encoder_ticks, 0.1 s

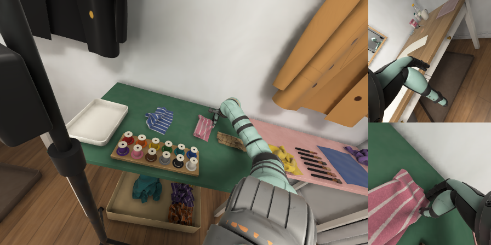R joints -5 61 43 76 63 -80 58, 342 -776 15, 0 0 -100, 40 -91 0, 29, tips 13 18 105, 17 59 106, 4 59 105. L joints 90 63 -56 94 87 -97 90, 666 220 168, 0 0 -100, -99 -16 0, 81, tips 13 10 103, 18 -89 104, 3 -89 105. Torso joints 112. Base. Head -55 30. Camera 211 -76 500, 31 -71 -63, -78 -57 26
1992,2745,2533,2915,2764,1138,2709,29,13,18,105,17,59,106,4,59,105,3072,2764,1416,3123,3041,945,3071,81,13,10,103,18,-89,104,3,-89,105,112,0,0,2048,1422,2389

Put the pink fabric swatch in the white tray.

1992,2744,2533,2916,2763,1138,2710,21,13,22,105,17,53,106,4,54,105,3072,2764,1416,3123,3041,945,3071,81,13,10,103,18,-89,104,3,-89,105,112,0,0,2048,1422,2389
